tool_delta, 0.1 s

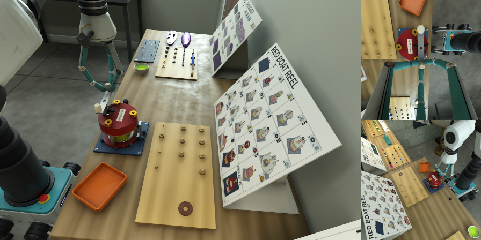R -183 369 524, 0 100 0, -83 0 56, 12, tips 0 -11 198, 12 7 199, -11 7 199. Base. Camera 530, 4 68 73, 100 -6 0

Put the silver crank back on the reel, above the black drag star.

R499500502500500500488t500507497i484494494m514495495 B500500500
